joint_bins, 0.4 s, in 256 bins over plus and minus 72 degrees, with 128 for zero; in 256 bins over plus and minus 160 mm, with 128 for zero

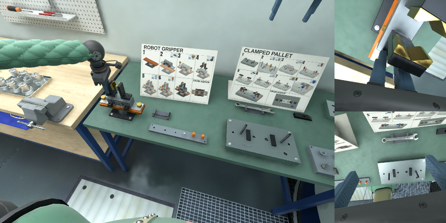R joints 99 49 -82 87 -85 105 -141, 860 -348 1329, 0 0 -100, 0 -100 0, 110. L joints 96 66 -111 113 86 -74 -36, 691 400 1014, 0 0 -100, -99 -13 0, 13. Torso joints 799. Base. Head 8 49. Camera 142 13 1554, 64 10 -76, 15 -99 0

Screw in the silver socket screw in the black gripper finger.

127 128 129 128 128 129 128 255 126 128 130 128 127 127 209 31 127 128 128 128 128 128
